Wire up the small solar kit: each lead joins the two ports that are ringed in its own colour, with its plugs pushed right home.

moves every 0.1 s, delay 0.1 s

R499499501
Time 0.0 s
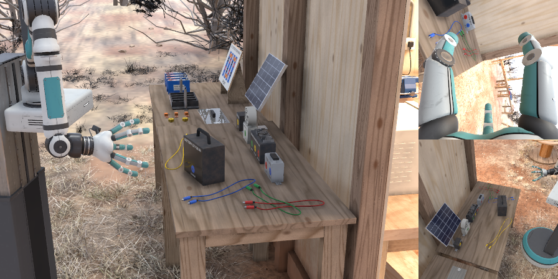C520 R445655657589519541545470416158t500410647i585472647m553573647r447573647l415472647e379545655

Rt500508503i496502502m498497502r503497502l504502502
Rt500537510i482508507m488484507r512485507l518508507
Rt500569507i461516510m475466510r526467510l539517510
Rt500591490i450520508m467456507r533458508l549522507
Rt500579476i455518503m470460502r531461502l545520502
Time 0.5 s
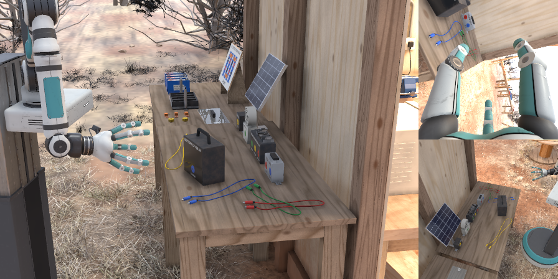C520 R445655657589519541545470416120t500444656i571479653m543560653r457560653l429479653e379544655

Rt500547478m481475499r520475499
Ri489504499m496495500r506493499l506503500
Rt500506496i497500499m499498499r502498499l503501499
Rt500496503i493501491m497495492r502496492l506499492
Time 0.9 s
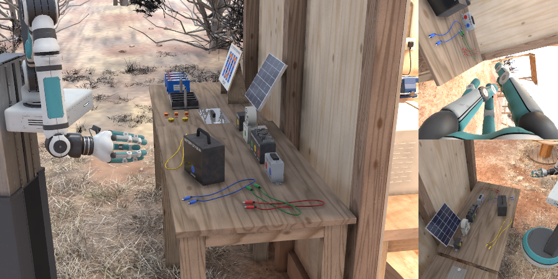C520 R445655657589519541545470416035t500520634i529496656m516523656r486525656l471498656e379544655

Rt500490507i493499474m496493473r502493475l511498475
Rt500485509i496498458m499497459r498498458l504495459
Rt500482510i506495462m503504464r496503462l497495464
Rt500485509m503506475r497505475l492495476
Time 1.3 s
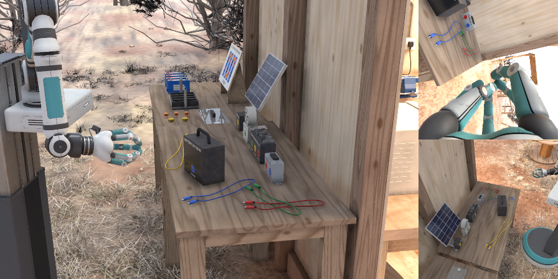C520 R445655657589519541545470416022t500515637i517496633m513515634r487517635l483496633e379544655

Rm502505492r498503490
Ri503498497m502503497r498502497l496499496
Rt500499500i499500499m500500499r499501498
Rt500485505i493502502m496494502l499500499
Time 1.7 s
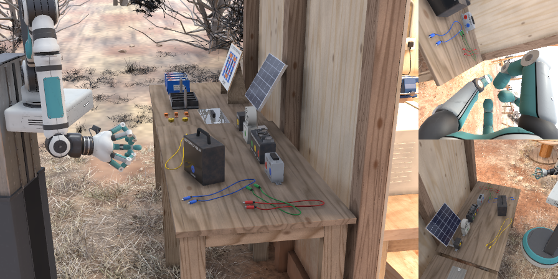C520 R445655657589519541545470416020t500501646i525492609m515521610r484521609l475492609e379544655

hold
Rt500485504i493502502m496494502
Rt500484503i493502502m495494502
Rt500484502i494502502m496495502
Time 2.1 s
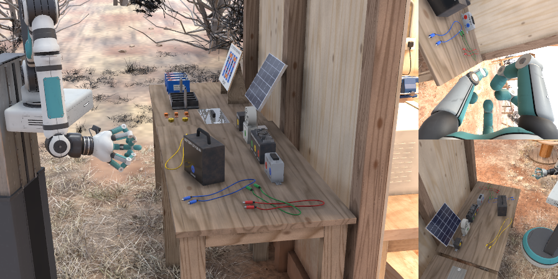C520 R445655657589519541545470416024t500486651i519494611m512516612r484522608l474492608e379544655

Rt500484502i496502503m497496503
Rt500484501i498501504m499499504
Rt500484500i500500505m500500505
Rt500485499i501500505m501501506
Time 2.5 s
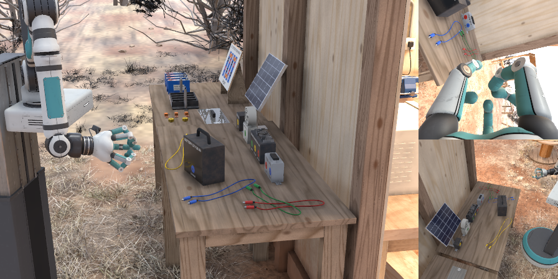C520 R445655657589519541545470416035t500465654i513496616m508511617r484522608l474492608e379544655

Rt500490498i501500505m501501506
Rt500497498i501499505m501502506
Rt500503498i501499505m501502506
Rt500506497i502499505m501502505
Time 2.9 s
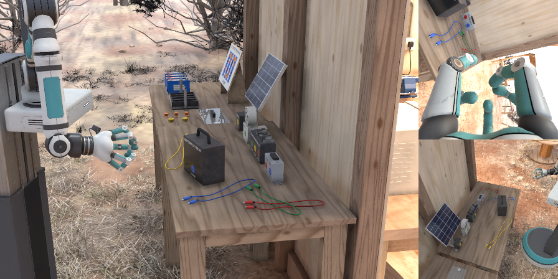C520 R445655657589519541545470416044t500454651i515495622m509513624r484522608l474492608e379544655

Rt500506497i502499505m502502505
Rt500506497i502499505m502502505
R499499501t500507496i503499505m502502505
Ri503499505m502503505
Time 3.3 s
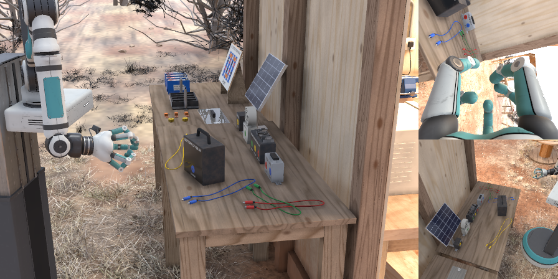C520 R445655657589519541545470416041t500461648i517494628m511516630r484522608l474492608e379544655

Ri503499505m502503505
Ri503499505m502503505
Ri503499505m502503505
Rt500499500i503499505m502503505 B501500500
Ri504499505m503504504 B505503500
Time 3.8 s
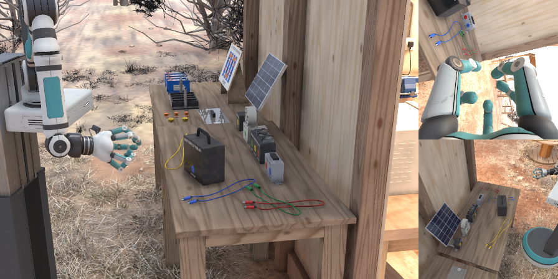C520 R445655657589519541545470416041t500466645i522492636m515520638r484522608l474492608e378544656

Ri504499505m503504504 B514509500
Ri505499504m503504504 B523515500
Ri505499504m503504504 B532519500
Rt500500501i505499504m503504504 B539523501
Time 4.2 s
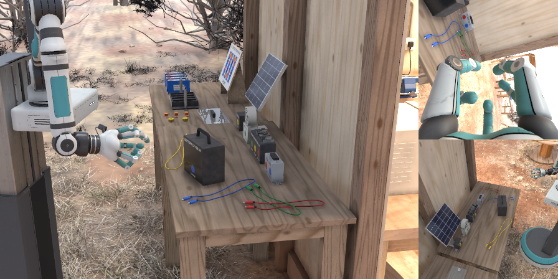C520 R451655661589519541545470416046t500465645i527491642m518525643r484522608l474492608e384544658

Rt500498501i504499504 B544527501
Ri504499503 B548530500
B550531500
B551531500
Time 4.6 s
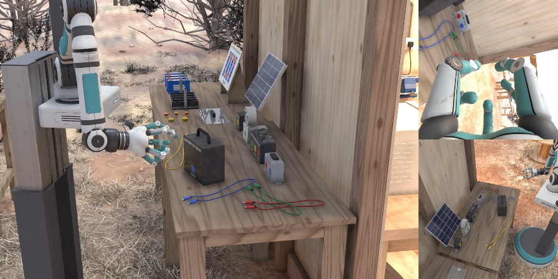C520 R470655669589519541545470416050t500464646i532490646m520528647r484522608l474492608e404544667

B550530500
B547528500
B542526501
B536522501
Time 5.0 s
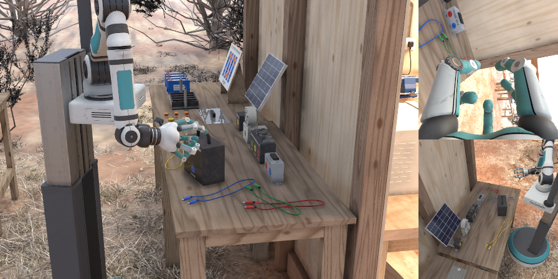C520 R497655680589519541545470416050t500463646i533490646m521528647r484522608l474492608e428544677

B528517500
B520512500
B511507500
hold
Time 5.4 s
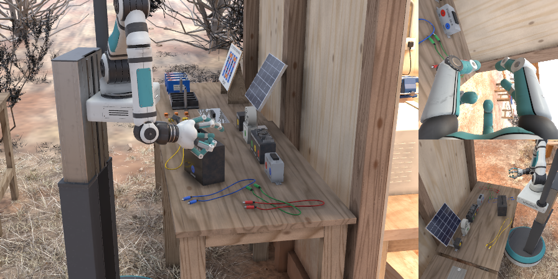C520 R509655686589519541545470416050t500463646i533490646m521528647r484522608l474492608e441544684

hold
hold
hold
hold
